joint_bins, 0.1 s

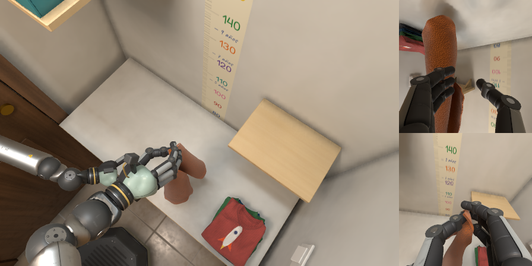R joints 149 24 -121 113 -64 -23 -109, 662 -127 565, 94 -6 -34, 4 -96 28, 0, tips 0 -4 142, 23 1 144, 0 13 147, -23 2 143. L joints 83 47 -111 122 6 -39 -8, 594 11 232, 74 -57 -37, 62 78 4, 41, tips 0 30 145, 23 -29 147, 0 -29 147, -23 -29 147. Torso joints 744. Base. Camera 560 -288 1176, 28 21 -94, 62 -79 1

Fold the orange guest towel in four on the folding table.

128 128 128 128 128 128 128 0 128 128 128 128 128 128 128 128 128 128 128 128 128 128 128 128 128 128 128 83 128 128 128 128 128 128 128 128 128 128 128 128 128 128 128 128
